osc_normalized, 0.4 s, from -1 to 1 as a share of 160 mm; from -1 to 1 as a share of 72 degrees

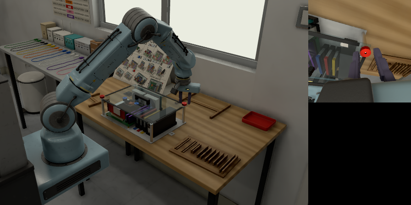R 603 -115 120, 0 0 -100, 48 -88 0, 27. Base. Camera -358 -864 742, 64 61 -46, 69 -72 0

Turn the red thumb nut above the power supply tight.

[-0.164, 0.034, 0.484, 0.000, 0.000, 0.000, -0.40, 0.000, 0.000, 0.000]
